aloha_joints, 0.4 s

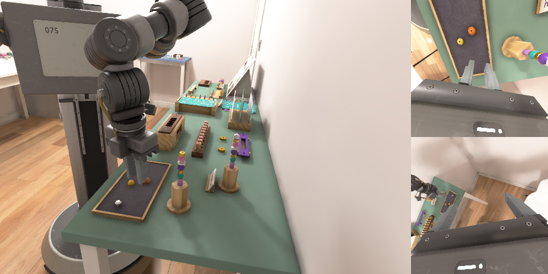R joints 7 115 28 142 -52 13 -17, 415 -338 340, 63 29 -72, 14 -95 -27, 110. L joints 108 5 -121 78 -71 26 107, 572 116 83, -7 9 -99, 81 58 -1, 24. Torso joints 673. Base. Camera 1043 57 407, -82 39 -42, 39 91 9
[1.884, 0.080, -2.110, 1.364, -1.240, 0.448, 1.865, 0.22, 0.127, 2.012, 0.483, 2.473, -0.912, 0.219, -0.297, 1.00, 0.673, 0.000, 0.000, 0.000]

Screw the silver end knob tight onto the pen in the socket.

[1.761, 0.093, -1.953, 1.323, -1.272, 0.303, 2.629, 0.22, 0.127, 2.010, 0.482, 2.473, -0.913, 0.220, -0.298, 1.00, 0.673, 0.000, 0.000, 0.000]
